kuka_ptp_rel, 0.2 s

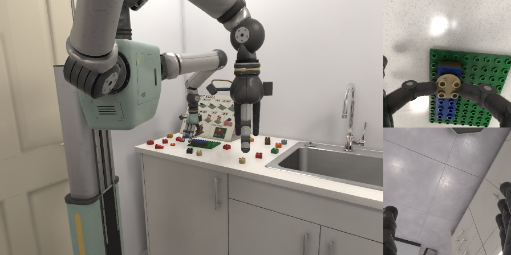R joints -32 145 40 120 -59 33 73, 463 -231 293, 0 0 -100, 0 100 0, 126, tips 0 -75 145, 23 74 147, 0 74 147, -23 74 147. L joints 100 43 110 99 63 5 19, 142 678 48, 0 -3 -100, 34 94 -2, 25, tips 0 23 129, 23 -81 144, 0 -19 130, -23 -88 140. Torso joints 853. Base. Camera 476 -904 468, -21 95 -22, 98 21 -3

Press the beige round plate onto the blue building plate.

L: PTP_REL {A1 -0.64, A2 0.01, A3 1.10, A4 -0.55, A5 -0.89, A6 0.16, A7 1.04}
L: GRIP(10.1)
